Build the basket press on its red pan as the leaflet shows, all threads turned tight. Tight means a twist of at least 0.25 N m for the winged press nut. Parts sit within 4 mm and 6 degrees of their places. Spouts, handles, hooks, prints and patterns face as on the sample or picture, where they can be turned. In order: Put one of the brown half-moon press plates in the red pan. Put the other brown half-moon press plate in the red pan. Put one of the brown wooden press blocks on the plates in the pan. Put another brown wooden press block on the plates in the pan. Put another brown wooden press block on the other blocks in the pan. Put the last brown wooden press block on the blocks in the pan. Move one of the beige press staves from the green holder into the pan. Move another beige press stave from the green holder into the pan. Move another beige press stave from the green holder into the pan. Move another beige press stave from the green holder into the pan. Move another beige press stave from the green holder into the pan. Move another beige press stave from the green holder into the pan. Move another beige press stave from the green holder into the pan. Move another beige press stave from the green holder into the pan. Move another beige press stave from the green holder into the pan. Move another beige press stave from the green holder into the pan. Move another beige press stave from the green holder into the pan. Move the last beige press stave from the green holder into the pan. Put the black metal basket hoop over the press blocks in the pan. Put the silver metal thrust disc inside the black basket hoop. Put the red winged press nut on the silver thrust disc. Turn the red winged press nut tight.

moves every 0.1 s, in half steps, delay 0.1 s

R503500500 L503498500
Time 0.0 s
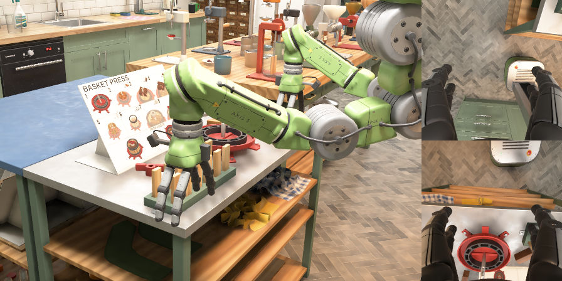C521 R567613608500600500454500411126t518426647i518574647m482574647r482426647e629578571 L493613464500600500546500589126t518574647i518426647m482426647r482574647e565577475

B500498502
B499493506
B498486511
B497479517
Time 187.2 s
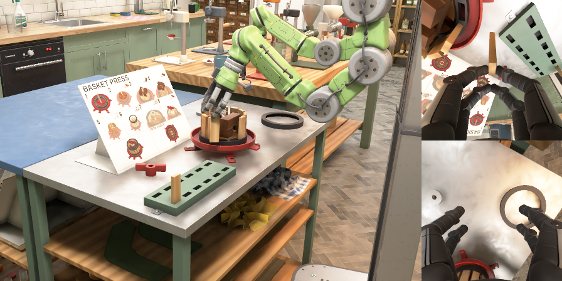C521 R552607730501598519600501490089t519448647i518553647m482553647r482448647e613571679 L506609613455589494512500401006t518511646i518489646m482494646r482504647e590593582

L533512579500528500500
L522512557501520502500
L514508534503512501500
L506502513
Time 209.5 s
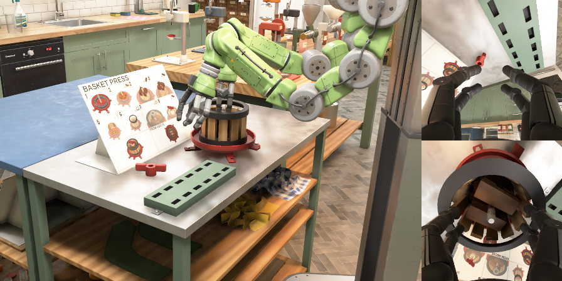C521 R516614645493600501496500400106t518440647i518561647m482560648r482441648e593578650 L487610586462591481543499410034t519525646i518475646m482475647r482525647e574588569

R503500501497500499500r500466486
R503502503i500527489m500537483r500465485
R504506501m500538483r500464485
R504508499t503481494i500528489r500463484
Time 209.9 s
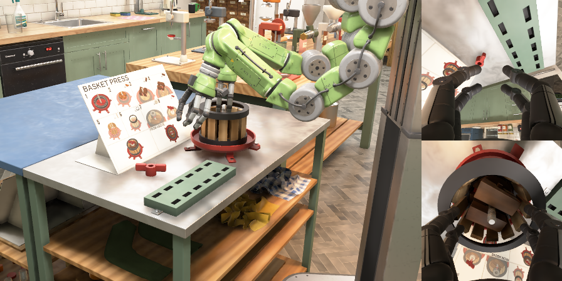C521 R516615646494600499496499400106t518440647i518561647m482560647r482441647e593578650 L487610586462591481543499410034t519525646i518475646m482475647r482525647e574588569

R502512499m500539482r500462484
R502514499i500529489m500540482r500461483
R502512499m500540481
R502508499t503480494i500530488m500541481r500460482
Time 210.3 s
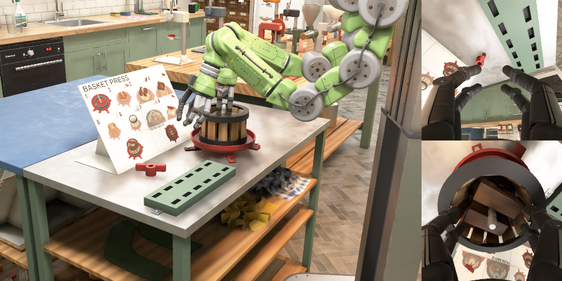C521 R516618646494600499496499400106t518440647i518561647m482560647r482441648e593580650 L487610586462591481543499410034t519525646i518475646m482475647r482525647e574588569

R502502499m500541480r500459482
Rm500542480r500459482
Ri500531488r500458481
Ri500531487m500543479r500458480
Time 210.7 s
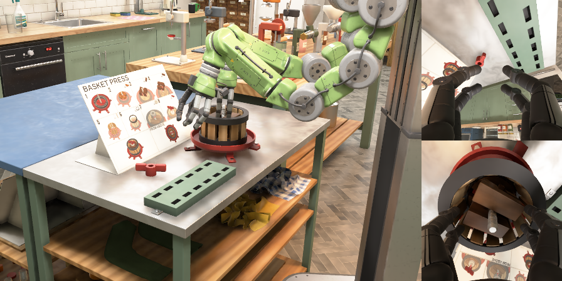C521 R516619646493600500496499400106t518440647i518562647m482560647r482441648e594581650 L487610586462591481543499410034t519525646i518475646m482475647r482525647e574588569

Rt501493498i500514495m500521492r500479493
Rt501501499i500501498m500503498r500496498
R502500499t500503500i500498499m500499499r500501499
Rt500504500i500495500m500496500r500503499
R504496499t500501500i500498500m500498500r500501500
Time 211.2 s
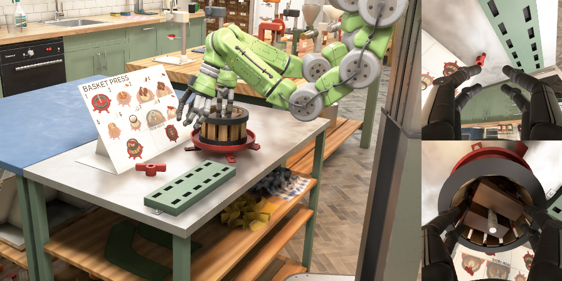C521 R516619646493600500496499400103t519442647i518561646m482560646r482442647e594581650 L487610586462591481543499410034t519525646i518475646m482475647r482525647e574588569

R503478501t500514501i500476501m500476501r500523501
R498458507t500530498i500455495m500455495r500544495
R490448528498506501500t500499500i500501500m500501500r500498500
R483448552498510501500i500516499
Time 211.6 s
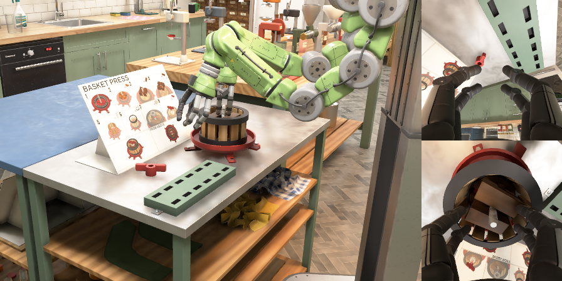C521 R516615647493600499496499400066t518456647i518539647m482539647r482462647e593578650 L487610586462591481543499410034t519525646i518475646m482475647r482525647e574588569

R478462576498512501500i500525501e475462520 Le498502501
R477482593501514502500t500498499i500496499m500497499r500502499
R477502601501516502500t500508500m500490499r500509499
R478518603501516502500t500514500
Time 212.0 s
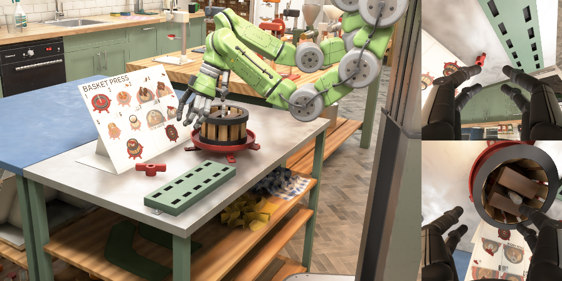C521 R510607664492600499486498401085t518447647i518548647m482548647r482451647e586572656 L487610586462591481543500410034t519525646i518475646m482475647r482525647e574588569

R482532602503516501500t500512500
R483538600503516501500i500497500m500496500r500505500
R485542599503516501500t500502500i500486499m500486499r500514499
R484542597503516503500t500501500i500498500m500498500r500502500
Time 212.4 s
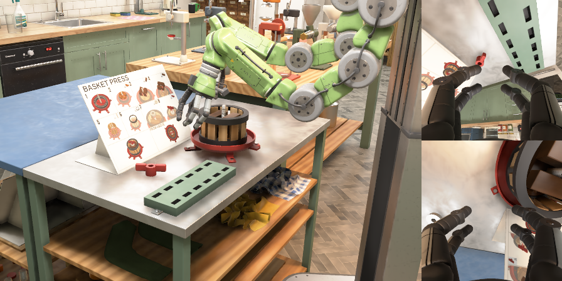C521 R506615687492600500475498403064t518460647i518540647m482540647r482459647e580574664 L487610586462591481543499410034t519525646i518475646m482475647r482525647e574588569

R486544597503516503500m500501500r500499500
R486546597503516503500r500496500
R484546597503514503500
R484546597503514501500
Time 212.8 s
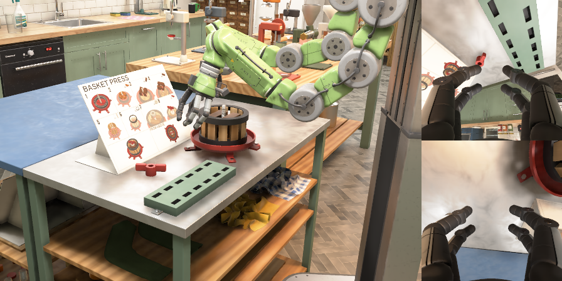C521 R502625708492600501463498407061t518461647i518538646m482538646r482461647e574575673 L487610586462591481543499410034t519525646i518475646m482475647r482525647e574588569

R484546597503516501500i500501500
R486544595503516503500
R485544593505514503500
R485542586505514503500
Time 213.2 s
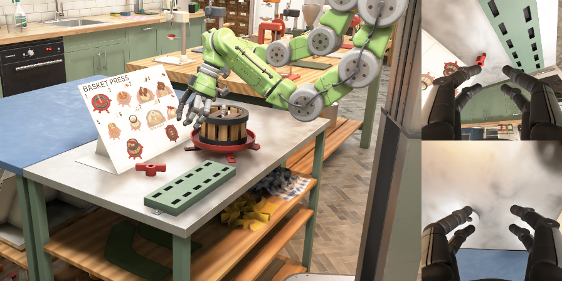C521 R499635730492600503453499412062t518461647i518539646m482539646r482461646e567571685 L487610586462591481543499410034t519525646i518475646m482475647r482525647e574588569

R489534571503512503500
R492522549503508501500
R496510522
hold
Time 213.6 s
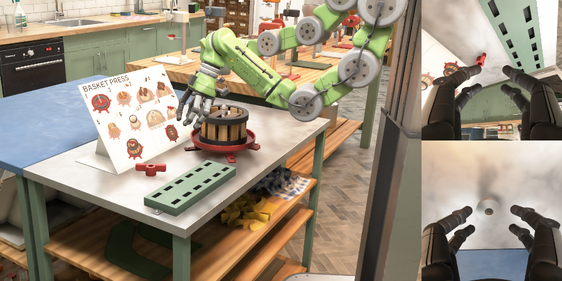C521 R496642744492600505447500415062t518461647i518539646m482539646r482461646e561564694 L487610586462591481543499410034t519525646i518475646m482475647r482525647e574588569

hold
hold
R501498497501500502500
hold
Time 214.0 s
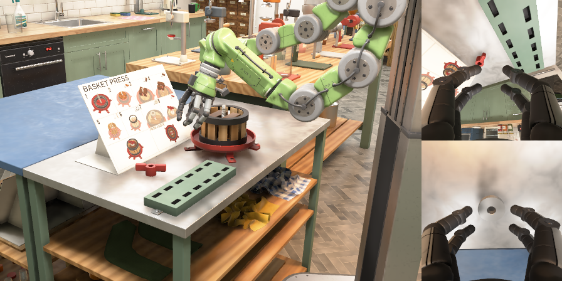C521 R496642744492600505447500415062t518461647i518539646m482539646r482461646e561564694 L488610586462591481543499410034t519525646i518475646m482475647r482525647e574588569

R503508497
R503524497
R503536497t500505500i500495500m500495500r500505500
R501540497
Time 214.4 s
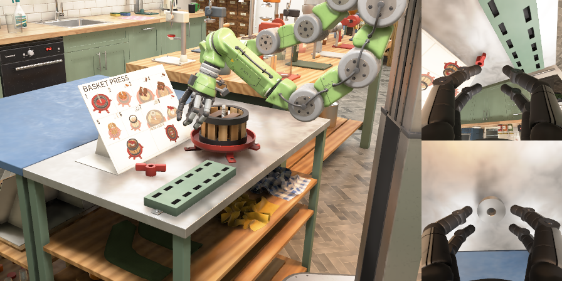C521 R496645744491599505447500415062t518461647i518539646m482539646r482461646e561565694 L487610586462591481543499410034t519525646i518475646m482475647r482525647e574588569

R503530497t500505500i500495500m500495500r500505500
R503510497t500505500i500495500m500495500r500505500
Rt500505500i500495500m500495500r500505500
Rt500505500m500495500r500505500
